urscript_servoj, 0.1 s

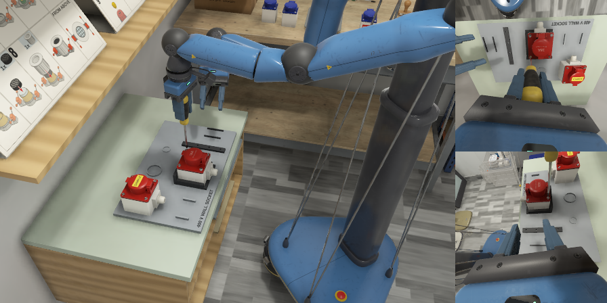R joints 46 -2 107 52 -108 93, 413 -315 163, 43 64 -64, 83 -55 0, 47. L joints -45 57 40 0 -97 -9, 537 -237 239, 0 0 -100, 81 58 0, 30. Torso joints 845. Base. Camera 868 694 1025, -33 -64 -69, -89 46 -1
servoj([0.7941, -0.0426, 1.8592, 0.9110, -1.8849, 1.6318]) # right
rq_move(126) # right
servoj([-0.7821, 0.9904, 0.7027, -0.0019, -1.6942, -0.1656]) # left
rq_move(174) # left
set_torso([0.845])
set_base([0.000, 0.000, 0.0000])

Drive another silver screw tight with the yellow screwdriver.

servoj([-0.7828, 0.9909, 0.7040, -0.0009, -1.6967, 0.3060]) # left
rq_move(255) # left
set_base([0.000, 0.000, 0.0003])
